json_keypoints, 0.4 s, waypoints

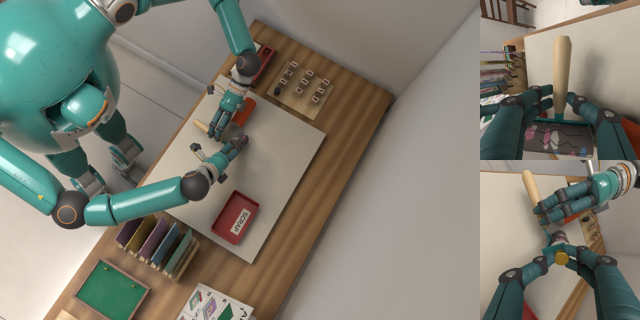R 465 223 135, -16 71 -68, 17 70 69, 11, tips 0 -14 144, 12 13 145, -12 14 145. L 388 257 77, 19 -71 -67, -14 66 -74, 15, tips 0 16 145, 12 -16 146, -12 -16 146. Base. Camera 740 -150 1412, -17 28 -94, 72 69 7
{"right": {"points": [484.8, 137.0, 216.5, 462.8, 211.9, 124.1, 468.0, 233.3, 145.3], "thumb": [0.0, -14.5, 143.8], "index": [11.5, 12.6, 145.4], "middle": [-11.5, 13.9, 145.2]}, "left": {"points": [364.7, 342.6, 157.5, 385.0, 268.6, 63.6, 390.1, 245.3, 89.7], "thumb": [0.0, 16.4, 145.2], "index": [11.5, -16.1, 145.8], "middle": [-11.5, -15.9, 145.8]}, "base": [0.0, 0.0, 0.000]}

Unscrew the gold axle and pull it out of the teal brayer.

{"right": {"points": [485.5, 135.7, 216.3, 472.6, 217.5, 128.8, 459.4, 226.1, 141.1], "thumb": [0.0, 6.5, 132.9], "index": [11.5, -3.6, 138.2], "middle": [-11.5, -3.2, 138.0]}, "left": {"points": [364.2, 342.7, 157.4, 385.5, 263.7, 69.1, 388.5, 250.3, 84.0], "thumb": [0.0, -10.4, 131.4], "index": [11.5, 7.2, 134.3], "middle": [-11.5, 7.5, 134.5]}}
